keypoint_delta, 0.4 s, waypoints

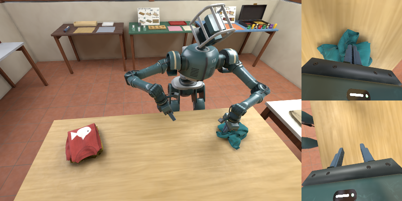R 135 648 539, 52 85 -10, 12 -18 -98, 50. L 507 794 533, 1 100 1, 0 -1 100, 3. Base. Camera 842, 0 70 72, 100 -1 0

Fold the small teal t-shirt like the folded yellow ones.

L495462501500500504500500495 B500500500
